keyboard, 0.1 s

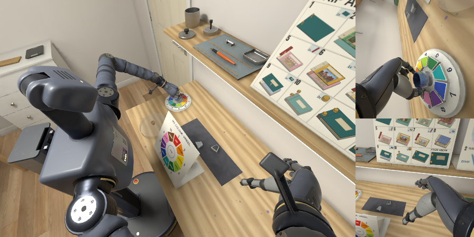R 172 389 133, -19 82 54, 94 0 34, 96, tips 15 -12 123, 21 106 124, 4 106 125, -13 107 122, -28 104 102. L -89 851 898, 40 85 35, -66 0 75, 28, tips 15 -17 124, 15 -76 125, 7 -45 63, -10 -43 56, -22 -41 51. Camera 915, -8 78 62, 100 10 0

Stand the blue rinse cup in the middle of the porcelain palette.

L> f3 k2 j1 x15
